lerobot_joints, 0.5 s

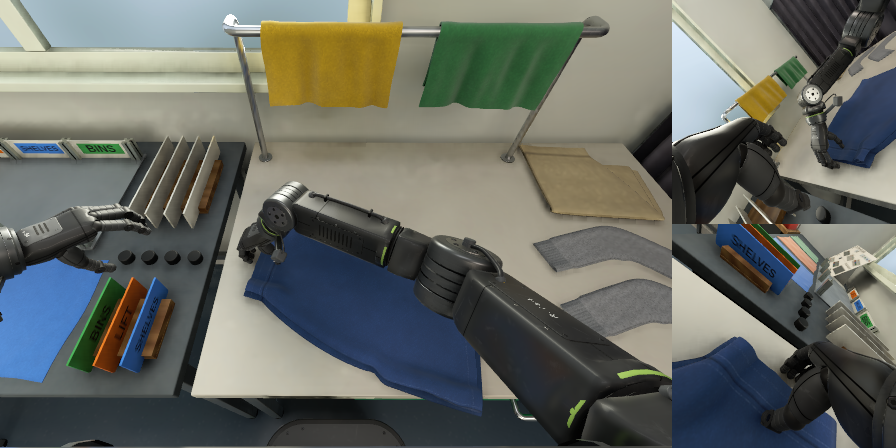R joints 54 -4 -75 62 62 -58 -22, 478 163 795, -2 -10 -99, 17 98 -11, 52, tips 13 8 104, 18 72 105, 3 72 105, -10 72 102, -23 74 92. L joints 14 116 -50 127 31 24 48, 383 325 992, 30 -30 -91, -65 63 -42, 64, tips 12 -1 105, 18 -78 105, 3 -78 105, -10 -78 102, -23 -77 91. Torso joints 729. Base. Head 0 53. Camera 127 2 1391, 60 0 -80, 0 -100 0
{"right_j1.pos": 54.0, "right_j2.pos": -3.6, "right_j3.pos": -74.9, "right_j4.pos": 62.3, "right_j5.pos": 61.6, "right_j6.pos": -57.6, "right_j7.pos": -21.8, "right_grip.pos": 64, "right_thumb_x.pos": 12.5, "right_thumb_y.pos": 7.5, "right_thumb_z.pos": 104.4, "right_index_x.pos": 17.5, "right_index_y.pos": 71.6, "right_index_z.pos": 105.4, "right_middle_x.pos": 3.3, "right_middle_y.pos": 71.9, "right_middle_z.pos": 105.1, "right_ring_x.pos": -10.5, "right_ring_y.pos": 72.1, "right_ring_z.pos": 102.4, "right_little_x.pos": -23.2, "right_little_y.pos": 74.0, "right_little_z.pos": 91.6, "left_j1.pos": 14.0, "left_j2.pos": 116.2, "left_j3.pos": -50.1, "left_j4.pos": 126.6, "left_j5.pos": 31.2, "left_j6.pos": 23.7, "left_j7.pos": 47.7, "left_grip.pos": 79, "left_thumb_x.pos": 12.3, "left_thumb_y.pos": -1.2, "left_thumb_z.pos": 104.6, "left_index_x.pos": 17.7, "left_index_y.pos": -77.7, "left_index_z.pos": 105.4, "left_middle_x.pos": 2.9, "left_middle_y.pos": -77.8, "left_middle_z.pos": 105.4, "left_ring_x.pos": -10.4, "left_ring_y.pos": -77.9, "left_ring_z.pos": 102.3, "left_little_x.pos": -23.3, "left_little_y.pos": -77.0, "left_little_z.pos": 90.5, "t1.pos": 729.3, "forward.pos": 0.0, "left.pos": 0.0, "turn_left.pos": 0.0, "pan.pos": -0.1, "tilt.pos": 52.8}

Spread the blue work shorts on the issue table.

{"right_j1.pos": 52.3, "right_j2.pos": -1.1, "right_j3.pos": -74.3, "right_j4.pos": 64.8, "right_j5.pos": 62.6, "right_j6.pos": -54.3, "right_j7.pos": -23.3, "right_grip.pos": 52, "right_thumb_x.pos": 12.6, "right_thumb_y.pos": 12.5, "right_thumb_z.pos": 104.4, "right_index_x.pos": 17.6, "right_index_y.pos": 66.5, "right_index_z.pos": 105.3, "right_middle_x.pos": 3.4, "right_middle_y.pos": 66.9, "right_middle_z.pos": 105.0, "right_ring_x.pos": -10.5, "right_ring_y.pos": 67.1, "right_ring_z.pos": 102.4, "right_little_x.pos": -23.2, "right_little_y.pos": 68.5, "right_little_z.pos": 91.7, "left_j1.pos": 13.8, "left_j2.pos": 116.2, "left_j3.pos": -49.9, "left_j4.pos": 126.6, "left_j5.pos": 31.1, "left_j6.pos": 23.7, "left_j7.pos": 47.9, "left_grip.pos": 79, "left_thumb_x.pos": 12.3, "left_thumb_y.pos": -1.3, "left_thumb_z.pos": 104.7, "left_index_x.pos": 17.7, "left_index_y.pos": -77.7, "left_index_z.pos": 105.4, "left_middle_x.pos": 2.9, "left_middle_y.pos": -77.7, "left_middle_z.pos": 105.4, "left_ring_x.pos": -10.4, "left_ring_y.pos": -78.1, "left_ring_z.pos": 102.3, "left_little_x.pos": -23.3, "left_little_y.pos": -77.1, "left_little_z.pos": 90.5, "t1.pos": 728.8, "forward.pos": -0.1, "left.pos": -0.1, "turn_left.pos": 0.0, "pan.pos": 0.0, "tilt.pos": 52.8}
